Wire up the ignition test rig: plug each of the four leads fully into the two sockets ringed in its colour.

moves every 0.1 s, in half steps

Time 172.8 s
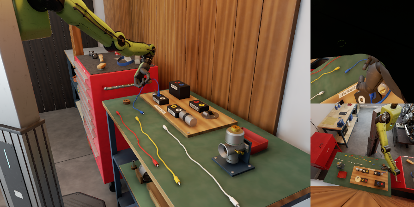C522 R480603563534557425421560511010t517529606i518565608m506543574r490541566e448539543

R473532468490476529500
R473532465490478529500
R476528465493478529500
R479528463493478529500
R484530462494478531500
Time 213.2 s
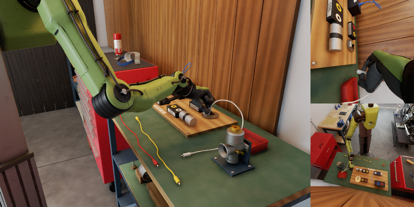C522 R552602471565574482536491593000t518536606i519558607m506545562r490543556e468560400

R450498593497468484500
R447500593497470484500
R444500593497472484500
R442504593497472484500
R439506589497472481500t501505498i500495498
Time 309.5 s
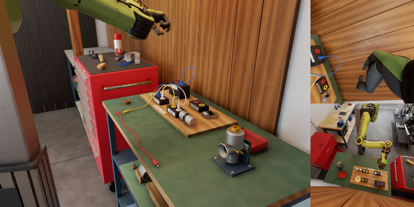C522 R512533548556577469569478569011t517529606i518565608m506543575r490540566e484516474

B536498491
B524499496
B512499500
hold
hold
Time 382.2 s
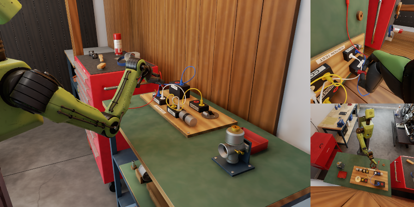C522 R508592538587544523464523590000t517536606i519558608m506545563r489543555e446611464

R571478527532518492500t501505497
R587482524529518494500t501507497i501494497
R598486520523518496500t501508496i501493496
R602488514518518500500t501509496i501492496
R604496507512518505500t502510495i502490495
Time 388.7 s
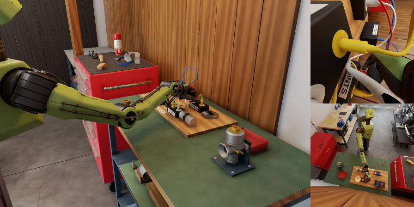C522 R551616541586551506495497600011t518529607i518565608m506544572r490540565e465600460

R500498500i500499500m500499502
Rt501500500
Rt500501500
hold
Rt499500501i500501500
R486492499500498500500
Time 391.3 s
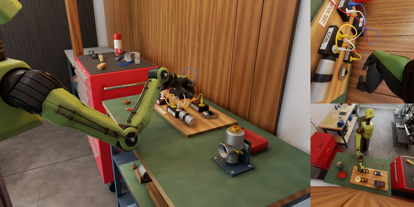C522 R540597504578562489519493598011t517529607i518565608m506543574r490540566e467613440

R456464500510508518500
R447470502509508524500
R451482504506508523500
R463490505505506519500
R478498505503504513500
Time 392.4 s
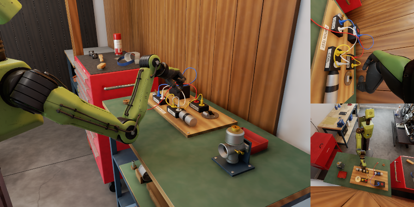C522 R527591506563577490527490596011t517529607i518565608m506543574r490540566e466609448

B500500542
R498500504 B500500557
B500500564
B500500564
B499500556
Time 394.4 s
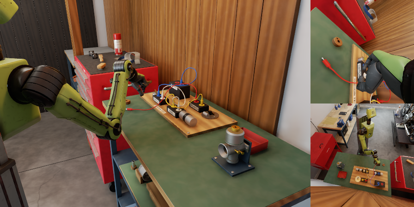C522 R480609542543590503510492599011t517529607i518565608m506543574r490540566e446619469

R459556495496516529500
R465554498493516526500
R474550500494514521500
R483542501496512517500
R491526502498506510500
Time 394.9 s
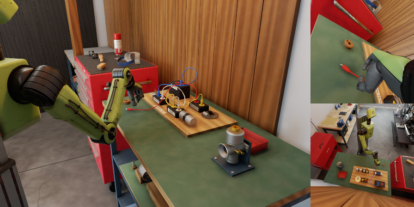C522 R471622541522597495524500597011t517529607i518565608m506543574r490540566e440623467

hold
R498500501500500500500
hold
hold
R500500500
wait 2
R490504500503500500500
R480510504507498502500
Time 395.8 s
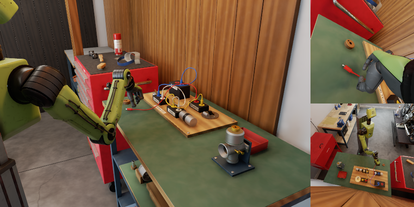C522 R470624541521598495525500597011t517529607i518565608m506543574r490540566e440623467

R471518506505496503500
R470522507501496504500
R474528506495496507500
R481530505492496506500t500501500
R488526505497498503500t500503499i500497499m500500499
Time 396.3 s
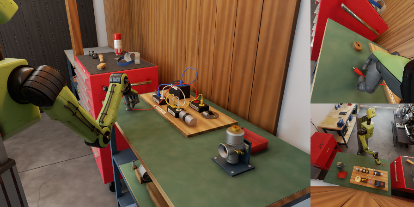C522 R464630542517598495522501598010t517529607i518565608m506543574r490540566e434626466

R494520502503500500500t500502500i500498500m499500500
R497512500t500504498i500496498m500500499r500500499
Rt501507497i501494497m500500497r500500497
Ri501494498
Rm500500497r500500497
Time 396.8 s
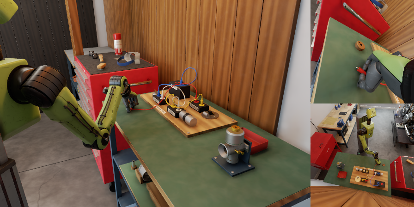C522 R463632543516599497522500598001t518535604i519560605m506543571r490540564e433627465

Rt501506498i501494499m500500497r500500497
Rt500506498i501493498m500500497
Rt500508497i501491497m500500497r500500497
Rm500500497r500501497
Rt501508497i502490496m500500497
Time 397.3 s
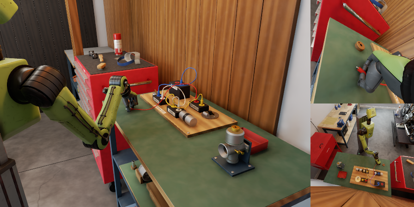C522 R463632543516599497522500598000t518537604i518559606m506543567r490540559e433627465

Rt501509496m500500497r500501498
R500504497m500501498r500501498
R499488498i502490495m500501498
R502470499
R513446497500504500500t500507497i501491496m500501499r500501499
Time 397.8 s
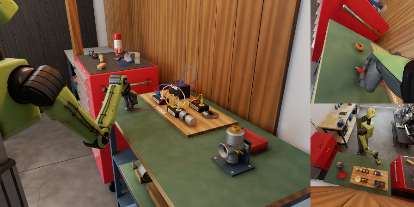C522 R463629543516599496522500598000t518537605i520558607m506544563r490542557e434626466

R528434490499508498500t500503499i500494498m500501499
R548430483498512494500i500496498r500501499
R567432478495514491500t500503499
R579434473497518490500
R582438471497520490500
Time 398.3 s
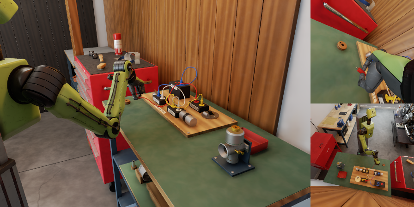C522 R476612538521597492533501595001t518536606i519558607m506545562r490543555e446617471

R585442468494520489500
R588444468494520489500
R590448467495522491500
R590452464496522493500i501495497
R592460460495524494500t501503499
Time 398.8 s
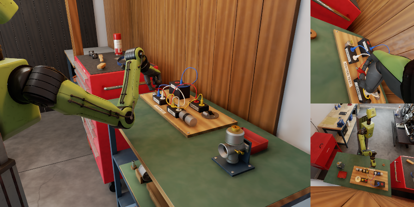C522 R499598530526595483550502587001t517536606i519558607m506545562r490543555e462606470

R594470456493526495500t501504499
R594478451493528498500t501505498i501494496
R595482445492528499500t501507497i501493496
R592488442493530501500t501508496i501492495
R591492440494530502500t501509496i501491495
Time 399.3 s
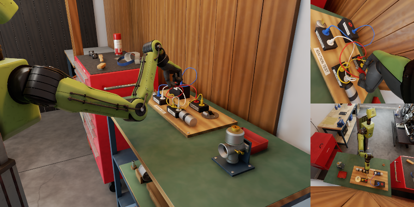C522 R522592516521594471570506571001t518536606i519558607m506545562r490543555e476595464

R584494441494528502500t501510496i502490494
R575496443496526501500t501508497i502491495
R560496450497522500500t501509496i502490494
R546498459498516501500t500505498i500493496
R525500477498510501500t500502499i500495497
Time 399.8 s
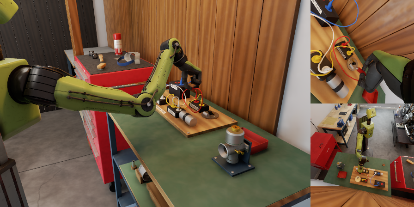C522 R540591502512593465583510555000t518537606i519558607m506545562r490543555e483588458

R508500491
hold
hold
hold
B499500502
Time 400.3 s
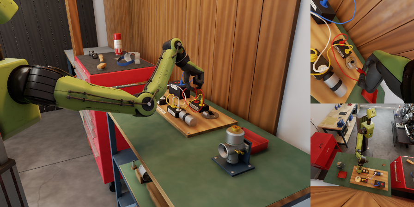C522 R541591501511593464584510553001t518535606i518558607m506545562r490543555e484588457

B494500511
B485500525
R497498500 B475499541
R494496499 B467498555
B460498566
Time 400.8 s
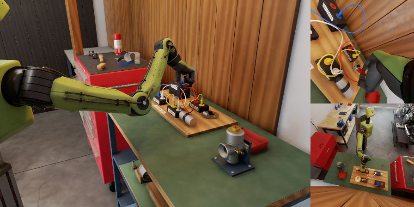C522 R529591510514593466578511561001t518535606i518558607m506545562r490543555e477588460

B455497573
R500500500500498500500 B452496578
B452496580
B453496576
B455496572
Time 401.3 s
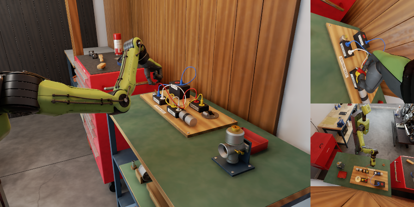C522 R493591527523593471558510581001t518535606i518558607m506545562r490543555e456588465

B460497564
B467498552
R501500502 B474498539
R503502503 B483499527
R503500500500502500500 B492499512
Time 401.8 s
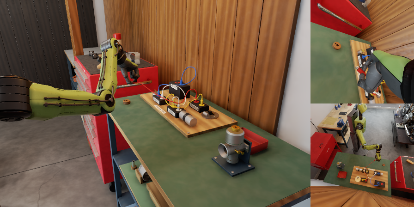C522 R468591532528593476543510590001t518535606i518558607m506545562r490543555e443588465

R503500500
hold
hold
hold
R504514492497508503500 B500500500
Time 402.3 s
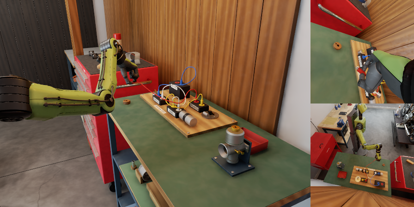C522 R468591532528593476543510590001t518535606i518558607m506545562r490543555e443588464

R511532485492516506500
R517548480489524509500
R518554478491528510500
R516556479492532509500
R513552481493534511500
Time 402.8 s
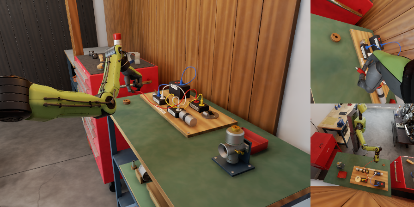C522 R471603527515592464560520577001t518535606i518558607m506545562r490543555e444590462

R509548490498536510500
R507542496502536509500
R504538505508536506500
R502536509511536507500
R502540512514536504500
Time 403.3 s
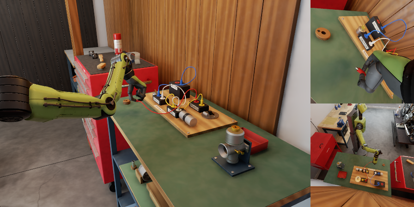C522 R472614526495594466580524555001t518535606i518558607m506545562r490543555e444591462

R502544512513534503500
R502550509511530501500
R499554506510526500500
R498552501507518499500
R498542501503508497500
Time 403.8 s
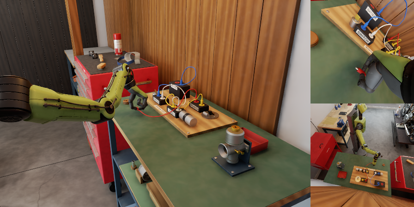C522 R472627529487596477591521535001t518535606i518558607m506545562r490543555e443595461

R500524500502502499500
R500510500
hold
hold
Rt500503499i501496497
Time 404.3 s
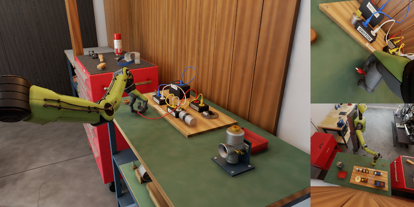C522 R472631529487597477592520535001t518535606i518558607m506545562r490543555e442596460

Rt500501500i500499499
Rt500499500i500501500
Rt500498499i500502500
Rt500496501i499503500
Rt500495501i499505500m500500501r500500501
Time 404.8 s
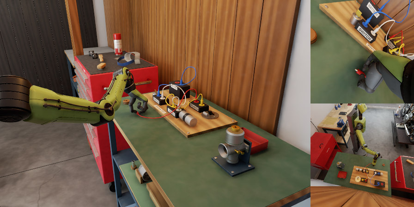C522 R472631529487597477592520535004t518533606i518560607m506545562r490543555e442596460

Rt500496500m500499505r500498505
Ri500503501m500499506r500497506
Ri500502501m500500506r500497507
Rt500499500m500500506r500499506
Rm500500505
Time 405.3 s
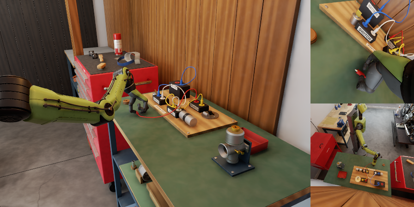C522 R472631529487597477592520535010t518529606i518565608m506544570r490540563e442596460

Rm500499504
Rr500500501
hold
Rm500500501
R499496498
R500474500498500501500
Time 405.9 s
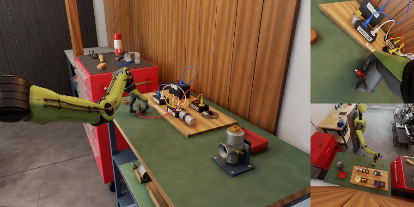C522 R472630529487597477592520535011t518529606i518565608m506543574r490540566e442596460

R498450501500500503500
R495430507505504503500
R486424514511506504500
R471438537521508503500
R459462557529506504500
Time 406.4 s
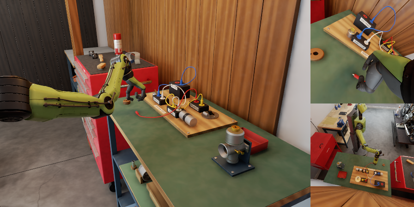C522 R468614535483598489592520533011t518529606i518565608m506544574r490540566e442590464

R455480568535504502500
R461486566536500499500
R468492555533498499500
R474492547530498499500
R479494538526496497500
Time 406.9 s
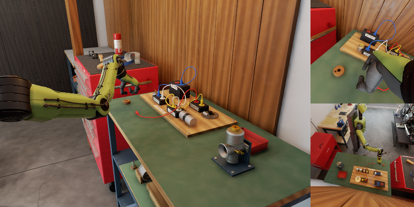C522 R460611550484597517592509537011t518529606i518565608m506544574r490540566e437592465

R485494528520496496500
R492498515512498498500
hold
R498500501
hold
B499500499
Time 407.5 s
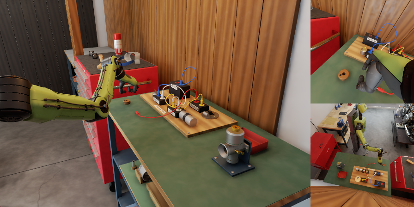C522 R458610553485596523592505539011t518529606i518565608m506544574r490540566e436594465

B491500495
B476500487
B460501478
R505492491 B449501471
B445502470
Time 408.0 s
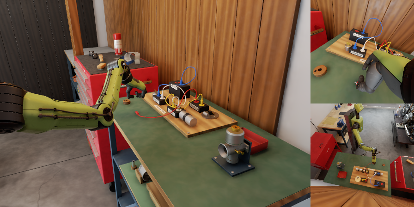C522 R473610530487596524594505533011t518529606i518565608m506544574r490540566e444594447

B448501472
B458501478
B473501486
R497504505
R497504505
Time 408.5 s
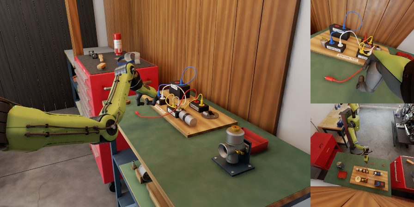C522 R485610508488596525596505528011t518529606i518565608m506544574r490540566e452594422

hold
hold
hold
hold
hold
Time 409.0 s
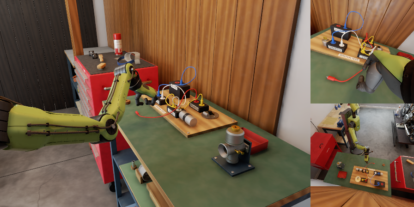C522 R484610509488596525596505528011t518529606i518565608m506544574r490540566e451594423

R493500511507500499500
R488500520517502499500
R483500527527502498500
R481502531532500497500
R477504532534498498500
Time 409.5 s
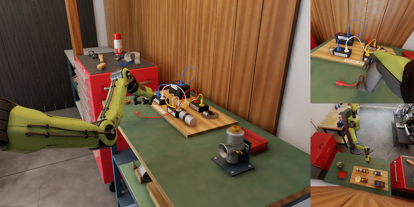C522 R481610515490590543596497528011t518529606i518565608m506544574r490540566e450599421

R474508532533496499500
R473530530524490498500
R473552527512486495500
R479566522499486496500
R488558517493490498500
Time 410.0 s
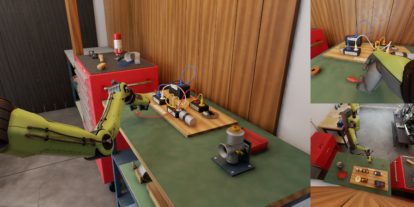C522 R475621523487584553593492536011t518529606i518565608m506544574r490540566e447606417

R493534511
hold
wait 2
R500500500
hold
hold
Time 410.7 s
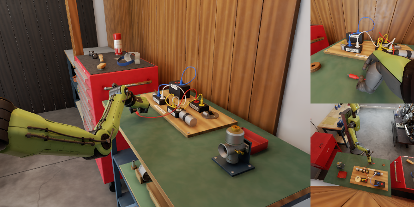C522 R474624523486585551592492537011t518529606i518565608m506544574r490540566e446606418

R496504508498500501500
R494510518498500504500
R489518527498498507500
R487524529496498508500
R488526523498500507500
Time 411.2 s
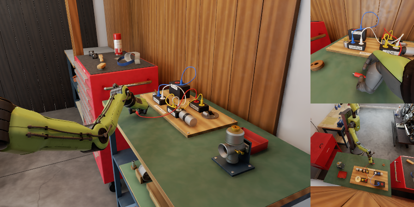C522 R472628529482585549592498538011t518529606i518565608m506544574r490540566e443602423

R494528515499500506500t500501500
R496528508498500504500t500503499i500497499m500500499
R498520504t500502500i500498500m499500500
R498510501t500504499i500496498m500500499r500500499
Rt500507497i501493497m500500497r500500497
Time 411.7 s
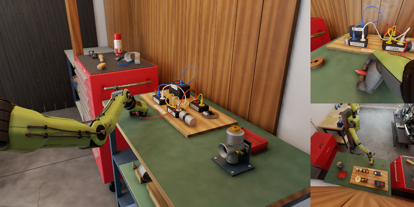C522 R471632531480585549592500538006t518532605i518563607m506543573r490540565e441600425

R500510500t500509496i501491496
Rt500508497i501492497m500500497r500500497
Rt501508498i501493498m500500497r500500497
Ri501493498m500500497
Rt501508497i502492497m500500497r500500497
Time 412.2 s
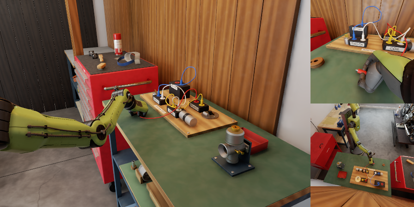C522 R471632531480585549592500539000t518537605i518559606m506543568r490540561e441600425

Rt501508496i502491496m500500497r500501497
Rt501509496m500500497
Ri501490496m500500497r500501497
hold
hold
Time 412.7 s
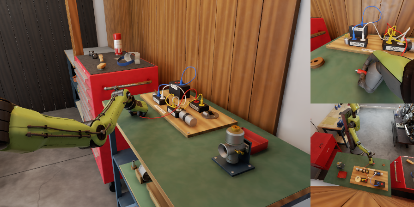C522 R471632531480585549592500538000t518537605i519559607m506543564r490541557e441600425

Rm500501499r500501499
R499504498
R497488500499500498500
R498466501502498496500
R501436502505494491500t501508496i501491496m500501499r500501499
R506418498507492486500t500505498i500495497
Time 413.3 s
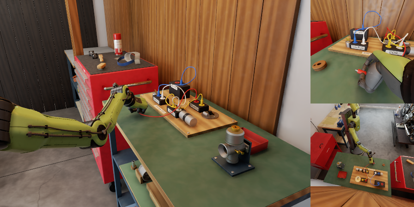C522 R471626531481585550592497540000t518537605i519558607m506545563r489543556e442600425

R512404495507492484500t500503499i500496498
R521398493507492481500
R528394493508492478500
R532394489508494478500
R536396483506494476500
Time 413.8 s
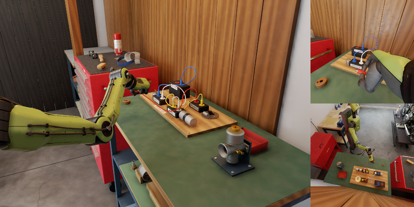C522 R478599529493584555586478545001t518536606i518558607m506545562r489543555e447596425

R539400481505496475500
R542402478505496475500
R546406474502496475500
R553412469499496470500
R559420464496496467500
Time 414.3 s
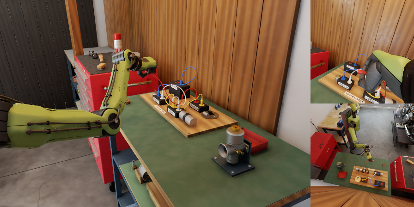C522 R490574523510582556577457548001t518536606i518558607m506545562r489543555e455589424

R563440460492498465500
R565458459486498465500
R565474459482500466500
R562482459480500467500
R562492459477500469500
